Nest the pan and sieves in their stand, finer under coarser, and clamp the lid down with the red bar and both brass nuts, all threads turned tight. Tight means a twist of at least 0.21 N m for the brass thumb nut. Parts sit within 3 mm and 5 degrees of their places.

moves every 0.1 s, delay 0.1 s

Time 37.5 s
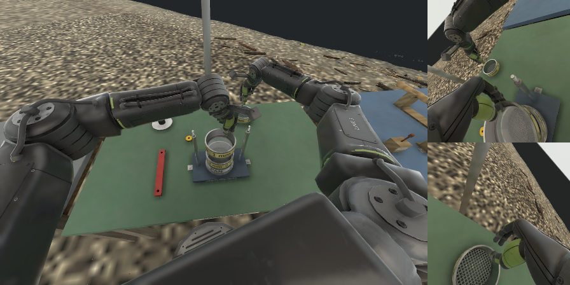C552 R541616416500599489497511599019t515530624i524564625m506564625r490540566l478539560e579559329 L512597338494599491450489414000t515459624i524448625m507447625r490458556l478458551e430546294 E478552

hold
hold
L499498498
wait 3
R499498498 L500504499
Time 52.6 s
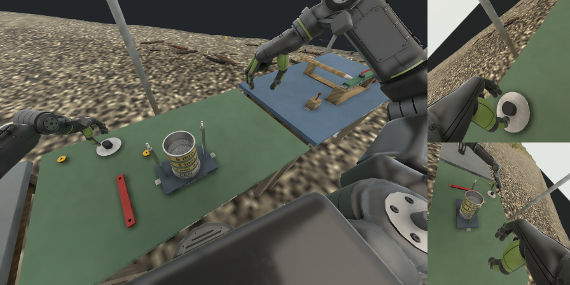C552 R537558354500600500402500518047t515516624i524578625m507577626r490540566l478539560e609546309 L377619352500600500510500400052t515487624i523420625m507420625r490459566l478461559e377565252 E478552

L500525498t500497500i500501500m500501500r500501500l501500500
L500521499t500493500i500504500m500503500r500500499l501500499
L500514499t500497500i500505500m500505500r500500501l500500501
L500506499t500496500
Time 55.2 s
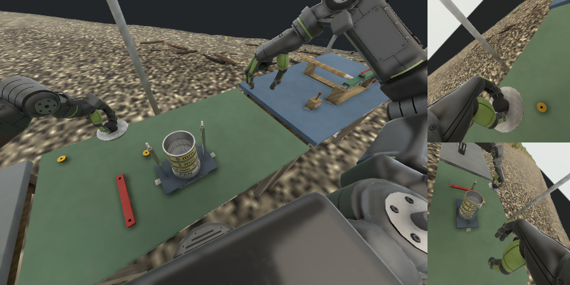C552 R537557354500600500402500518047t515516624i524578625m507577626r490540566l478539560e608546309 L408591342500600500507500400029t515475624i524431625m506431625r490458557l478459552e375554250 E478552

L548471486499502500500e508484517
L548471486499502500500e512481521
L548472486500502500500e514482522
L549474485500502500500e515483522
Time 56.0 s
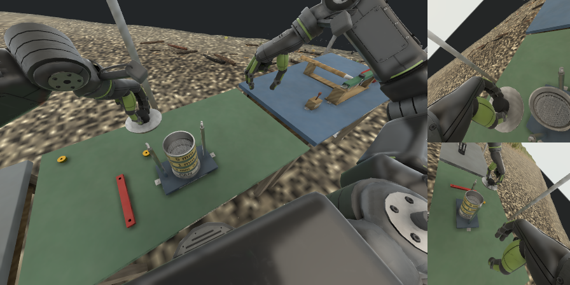C552 R537558354500600500402500518047t515516624i524578625m507577626r490540566l478539560e608546309 L449568331500600500500500400029t515475624i524431625m506431625r490458556l478458551e385540267 E478552

L546509485500509500500
L537524488499512500500
L521530492499510499500
L506525496500505499500e499515501
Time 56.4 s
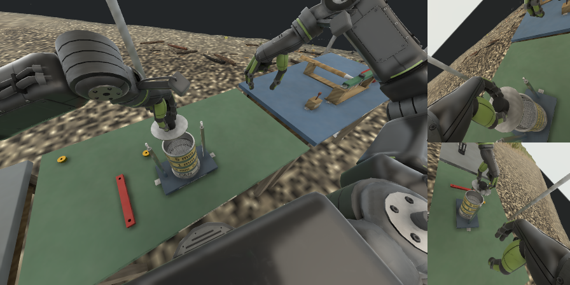C552 R537558354500600500402500518047t515516624i524578625m507577626r490540566l478539560e608546309 L469572325499600500487500401029t515475624i524431625m506431625r490458556l478458551e394540276 E478552

L500515498e498507499
hold
hold
hold
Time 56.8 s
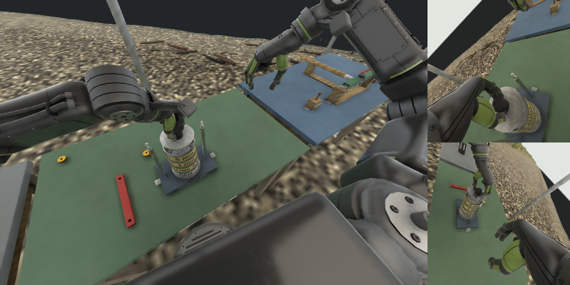C552 R537558354500600500402500518047t515516624i524578625m507577626r490540566l478539560e608546309 L471579324500600500483500402029t515475624i524431625m506431625r490458556l478458551e394544276 E478552

hold
hold
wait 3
L498498499
hold
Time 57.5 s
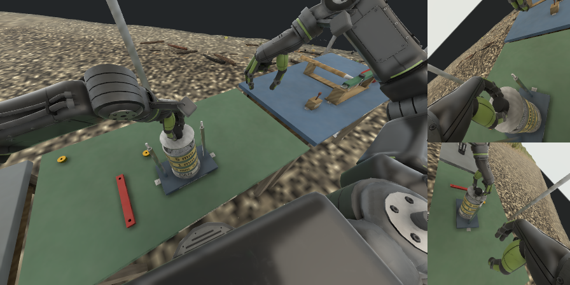C552 R537558354500600500402500518047t515516624i524578625m507577626r490540566l478539560e608546309 L471579324500600500483500401029t515475624i524431625m506431625r490458556l478458551e394544276 E478552

hold
hold
L499505498
L499510497501501500500
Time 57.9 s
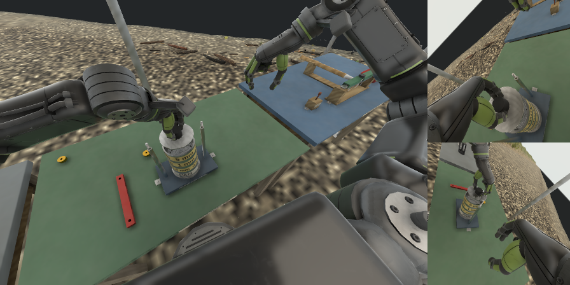C552 R537558354500600500402500518047t515516624i524578625m507577626r490540566l478539560e608546309 L470579324500600500483500401029t515475624i524431625m506431625r490458556l478458551e394544276 E478552

L499512497
L499511498
L500508499
L500507499
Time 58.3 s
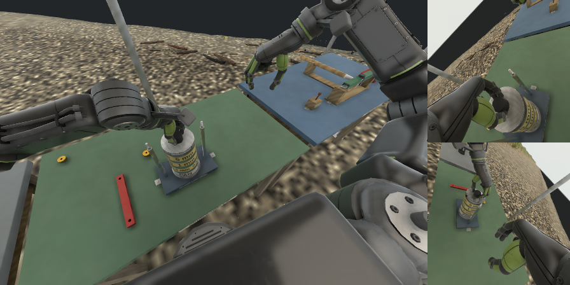C552 R537558354500600500402500518047t515516624i524578625m507577626r490540566l478539560e608546309 L470584324500600500482500402029t515475624i524431625m506431625r490458556l478458551e393548275 E478552

L500506499
L499506499
hold
hold
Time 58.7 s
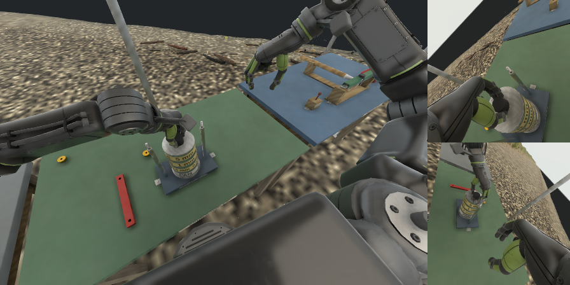C552 R537558354500600500402500518047t515516624i524578625m507577626r490540566l478539560e608546309 L470587324500600500482500402029t515475624i524432625m506431625r490458556l478458551e393550275 E478552

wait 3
Lt501493499i500504499m500503499
Lt499500500i500501500m500501500
Lt500502500i500498500m500498500
L500497498t500504500i500496500m500496500
L500487498t500508500i500492500m500492500r500501502l500501501
L499475498t500502500i500498500m500498500r500502503l501502502
L493464495500504500500t500502500i500498500m500498500r500502506l501502505
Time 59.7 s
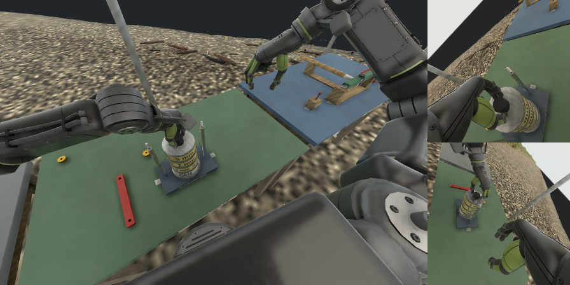C552 R537558354500600500402500518047t515516624i524578625m507577626r490540566l478539560e608546309 L470585324500600501482501402038t515480624i524427625m506426625r490458556l478459551e393549275 E478552

L484458490500508500500l500500504
L471465483500513500500r500500503l500500503
L461477477500516500500r500500502l500500502e467498461
L456492474500517500500r500500502e465506453
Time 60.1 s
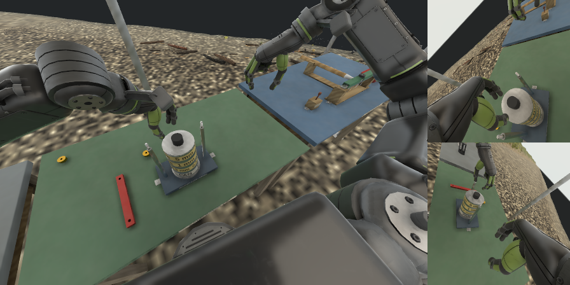C552 R537558354500600500402500518047t515516624i524578625m507577626r490540566l478539560e608546309 L464570320500600501471501404042t515481624i524425625m506425625r490460562l478460556e387542269 E478552

L455504474500517500500l501500502
L456513474499518500500r500500502
L457517475499518500500r500500502l501500502
L459521475500517501500
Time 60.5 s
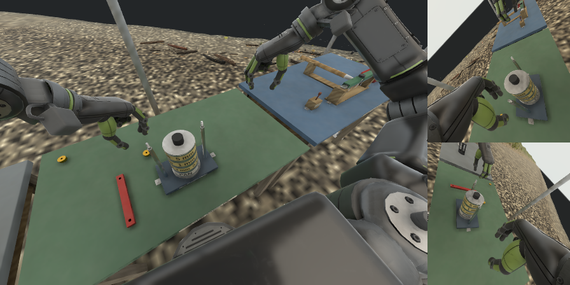C552 R537557355500600500402500518047t515516624i524578625m507577626r490540566l478539560e608546309 L445571310500600500448501415042t515481624i524425625m506424625r490460564l479461558e373548248 E478552

L460524476500517501500
L463530478500516500500
L467535481500514500500
L473541484500512501500
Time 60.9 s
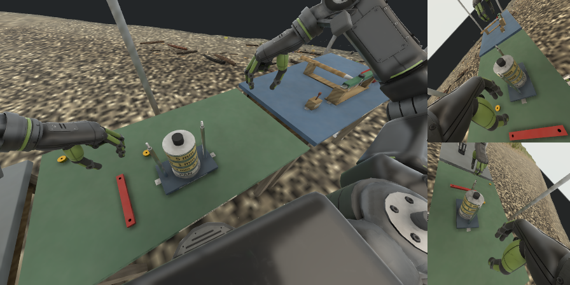C552 R537557355500600500402500518047t515516624i524578625m507577626r490540566l478539560e608546309 L428581300501600500428501430042t515482624i524425625m506424625r490460566l479461559e367555226 E478552

L478546487500511501500
L484549490500509501500
L488550493500507501500
L492550495500505500500e502508496
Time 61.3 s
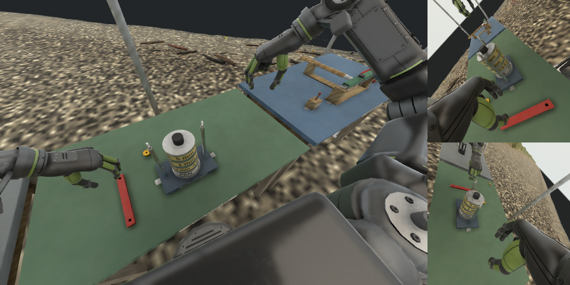C552 R537557355500600500402500518047t515516624i524578625m507577626r490540566l478539560e608546309 L419601294500600500418500443042t515481624i524425625m506424625r490460566l479461559e367560215 E478552

L495549497500504500500
L498540498
L500528499500501501500
L500514499
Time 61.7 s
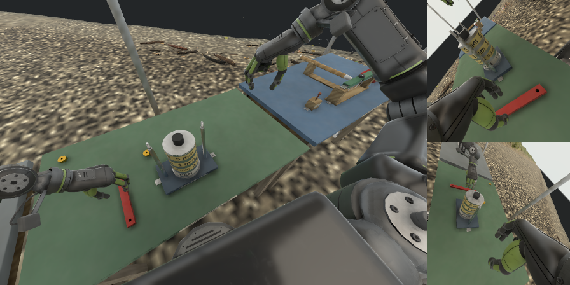C552 R537558355500600500402500518047t515516624i524578625m507577626r490540566l478539560e609546309 L416622293500600500415500447042t515482624i524425625m506424625r490460566l479461559e368564213 E478552

hold
hold
hold
hold
hold
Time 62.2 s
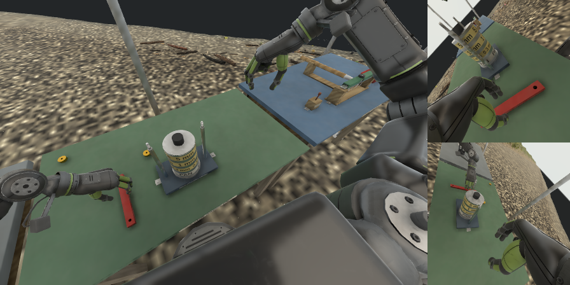C552 R537558355500600500402500518047t515516624i524578625m507577626r490540566l478539560e608546309 L416625293500600500415500448042t515482624i524425625m506424625r490460566l479461559e368565214 E478552

hold
hold
hold
L501500500
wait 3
L502507498t500497500i500501500m500501500
